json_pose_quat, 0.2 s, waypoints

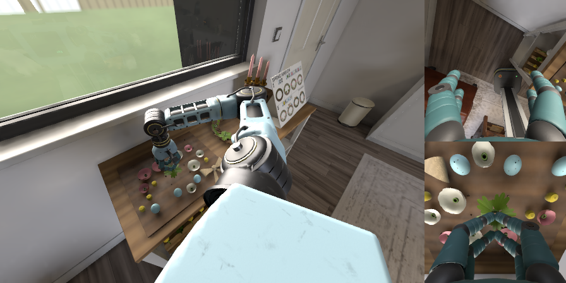R 387 -336 81, 1 0 -100, 43 90 0, 0, tips 18 -7 130, 19 7 130, -19 4 130, -19 -7 130. L 543 199 283, 0 0 -100, 0 -100 0, 112, tips 19 66 131, 19 -66 131, -19 -66 131, -19 66 131. Base. Head -67 45. Camera 85 -75 582, 27 -65 -71, -92 -39 0
{"right": {"position": [0.387, -0.336, 0.081], "rotation": [0.003, 0.222, 0.975, -0.001], "gripper": 0.000, "thumb": [0.018, -0.007, 0.130], "index": [0.019, 0.007, 0.130], "middle": [-0.019, 0.004, 0.130], "ring": [-0.019, -0.007, 0.130]}, "left": {"position": [0.543, 0.199, 0.283], "rotation": [0.000, -1.000, 0.000, 0.001], "gripper": 0.112, "thumb": [0.019, 0.066, 0.131], "index": [0.019, -0.066, 0.131], "middle": [-0.019, -0.066, 0.131], "ring": [-0.019, 0.066, 0.131]}, "base": [0.000, 0.000, 0.000], "head": [-1.168, 0.790]}

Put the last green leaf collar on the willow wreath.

{"right": {"position": [0.387, -0.336, 0.087], "rotation": [0.001, 0.222, 0.975, -0.001], "thumb": [0.018, -0.002, 0.128], "index": [0.019, -0.002, 0.126], "middle": [-0.019, -0.007, 0.125], "ring": [-0.019, 0.004, 0.125]}, "left": {"rotation": [0.000, -1.000, 0.000, 0.000]}}
